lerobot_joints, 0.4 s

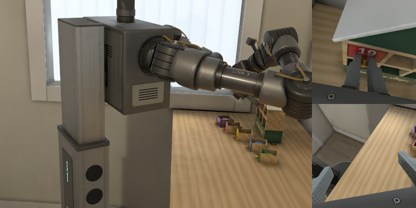R joints 74 59 -49 130 -65 32 -102, 388 -174 330, -10 78 -62, 99 12 -1, 110. L joints 85 15 -112 71 -19 -17 -72, 749 30 127, 65 -43 -62, -55 -83 0, 12. Torso joints 714. Base. Camera -558 -1206 693, 49 81 -32, 86 -51 4
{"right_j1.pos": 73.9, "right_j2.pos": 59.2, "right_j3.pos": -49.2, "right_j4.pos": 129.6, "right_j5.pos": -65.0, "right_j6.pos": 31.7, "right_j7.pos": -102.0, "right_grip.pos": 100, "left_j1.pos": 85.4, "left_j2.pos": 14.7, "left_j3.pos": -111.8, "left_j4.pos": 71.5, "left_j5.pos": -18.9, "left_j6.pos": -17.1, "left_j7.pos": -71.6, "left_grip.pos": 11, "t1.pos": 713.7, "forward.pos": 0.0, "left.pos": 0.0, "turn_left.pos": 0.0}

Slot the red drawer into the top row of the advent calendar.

{"right_j1.pos": 74.0, "right_j2.pos": 59.2, "right_j3.pos": -49.1, "right_j4.pos": 130.1, "right_j5.pos": -64.9, "right_j6.pos": 31.5, "right_j7.pos": -101.5, "right_grip.pos": 100, "left_j1.pos": 86.3, "left_j2.pos": 17.4, "left_j3.pos": -113.6, "left_j4.pos": 77.7, "left_j5.pos": -16.9, "left_j6.pos": -20.5, "left_j7.pos": -70.8, "left_grip.pos": 31, "t1.pos": 714.2, "forward.pos": 0.6, "left.pos": 0.0, "turn_left.pos": -0.2}
